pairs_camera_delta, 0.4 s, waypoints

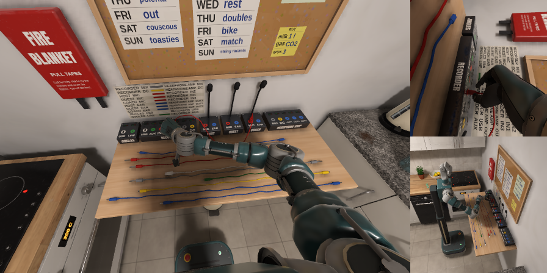R -150 -43 729, 11 -24 97, -94 -34 2, 6, tips 13 33 124, 16 63 125, 7 45 63, -10 42 57, -22 41 52. Base. Head -7 52. Camera 1546, 0 -62 -79

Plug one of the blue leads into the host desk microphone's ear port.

position x=-22 y=+18 z=-55 rotation rx=-9.5 ry=+1.0 rz=+18.0 grip=-1 thumb thumb_x=+2 thumb_y=-1 thumb_z=+0 index index_x=+0 index_y=-1 index_z=+0 middle middle_x=-1 middle_y=-2 middle_z=+10 ring ring_x=+0 ring_y=-2 ring_z=+6 little little_x=+1 little_y=-2 little_z=+6 | base forward=+0 left=+0 turn_left=+0.0
